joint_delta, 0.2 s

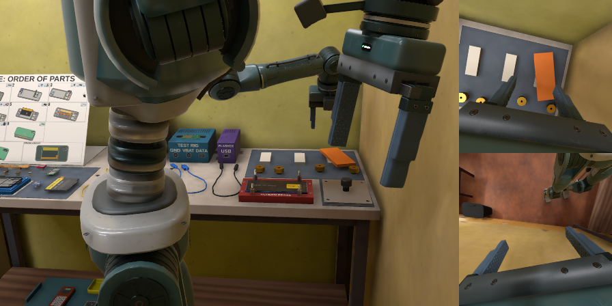R joints 12 133 -15 141 127 -68 28, 224 -331 338, -17 2 -98, -1 100 2, 110. L joints 35 38 -18 71 23 -93 -110, 532 484 125, 12 32 -94, 94 -34 0, 71. Torso joints 506. Base. Camera 1 -751 500, 18 93 -33, 98 -20 -3

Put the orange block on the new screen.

L608457495319472518536500 B500500500
